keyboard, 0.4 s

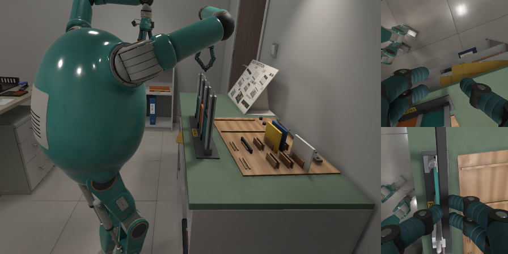R 84 179 1180, 6 100 2, 100 -6 7, 2, tips 0 -9 144, 12 10 146, -12 10 147. L -228 123 1303, -1 100 1, 33 0 94, 35, tips 0 27 145, 12 -26 147, -12 -26 147. Base. Camera 482, 3 40 92, 100 -6 0

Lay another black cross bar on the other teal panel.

R> a5 f3 s24 l2 x2 index 0 0 -1 middle 0 0 -1
